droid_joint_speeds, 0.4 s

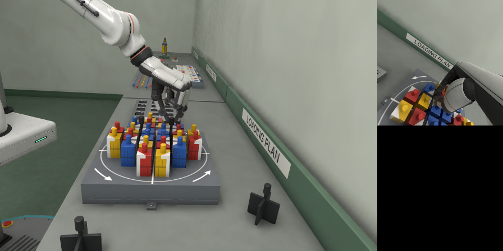R joints -17 7 115 12 21 -26, 618 213 158, 4 4 -100, 92 40 6, 3, tips 21 48 176, 23 81 178, 9 64 89, -14 61 79, -31 59 72. Torso joints 461. Camera 907 -492 443, -29 88 -37, 94 34 7

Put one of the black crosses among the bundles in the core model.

[-0.01, -0.01, -0.01, -0.02, 0.01, 0.02, 0.97, -0.004, -0.027, 0.006, -0.003, 0.028, 0.008, 0.000, 0.000, 0.000, 0.000, 0.000, 0.000, 0.000, 0.000, 0.000, 0.000]
